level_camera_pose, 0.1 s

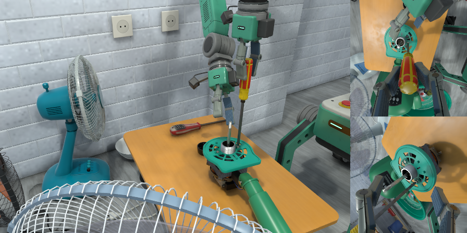R 132 378 710, 3 71 -70, 50 60 63, 80. L 167 233 664, 1 100 -1, 72 -1 69, 24. Base. Camera 788, 0 46 89, 100 0 0
R533595427503571430550560563080 L542558416501600499572499569024 B500500500

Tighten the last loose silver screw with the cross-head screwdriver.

L542559416501600499598499522000
